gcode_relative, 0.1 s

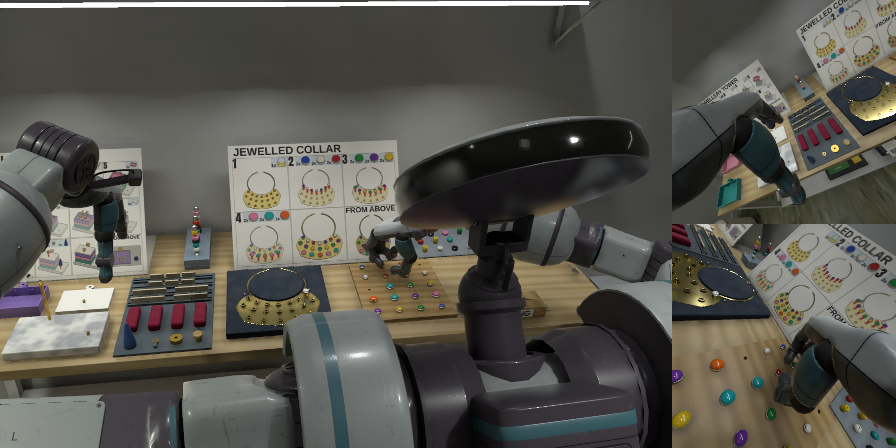R 808 -67 28, 5 4 -100, 78 62 7, 8, tips 24 38 133, 26 79 136, 8 54 93. L 603 495 252, 0 0 -100, -100 0 0, 119, tips 21 14 152, 30 -130 154, 6 -130 154. Base. Camera -352 283 795, 87 -17 -47, -18 -98 2

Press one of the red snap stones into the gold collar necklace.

T1 G91 G1 X-0.1 Y-0.3 Z-3.9 A0.0 B0.0 C0.0 S1.3
